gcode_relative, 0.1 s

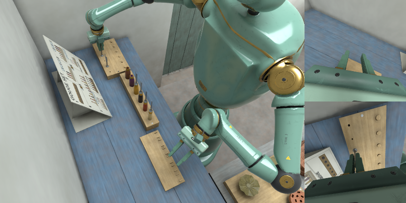R 476 -517 857, 0 1 -100, -100 1 0, 5. L 438 246 964, 78 19 -60, 25 -97 1, 36. Base. Camera 688 425 1814, -28 -45 -85, -89 45 6

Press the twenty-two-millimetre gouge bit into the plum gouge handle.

T1 G91 G1 X0.0 Y0.6 Z9.9 A0.0 B0.0 C0.0 S0.0
